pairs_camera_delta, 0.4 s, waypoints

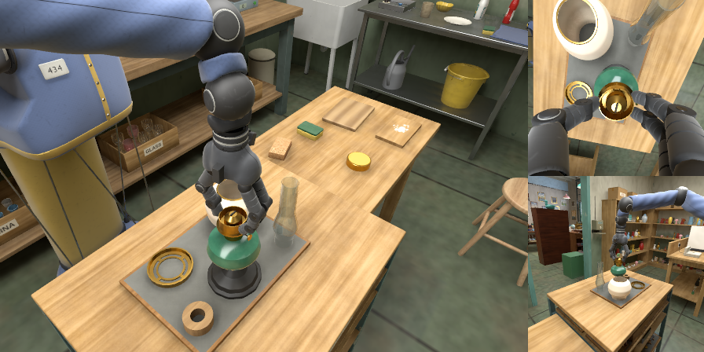R -63 77 715, -4 76 65, 88 33 -34, 49, tips 0 -37 177, 15 34 178, -15 34 178. Camera 746, 4 -76 -65

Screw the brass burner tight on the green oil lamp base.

position x=+1 y=-1 z=-1 rotation rx=+0.2 ry=-0.9 rz=-0.6 grip=+4 thumb thumb_x=+0 thumb_y=-2 thumb_z=+0 index index_x=+0 index_y=+2 index_z=+0 middle middle_x=+0 middle_y=+2 middle_z=+0
